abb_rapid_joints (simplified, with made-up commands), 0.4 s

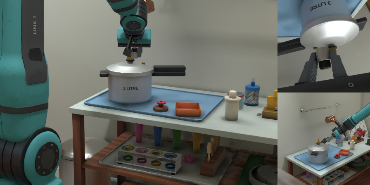R joints 19 -1 130 70 23 -90, 686 -134 198, 72 13 -68, -18 98 0, 26. Camera -851 -455 488, 95 19 -27, 20 -98 1
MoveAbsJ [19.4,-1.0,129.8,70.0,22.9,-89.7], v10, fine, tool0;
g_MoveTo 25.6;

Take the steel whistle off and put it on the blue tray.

MoveAbsJ [22.7,1.3,137.5,93.7,22.1,-115.9], v300, fine, tool0;
g_MoveTo 21.1;
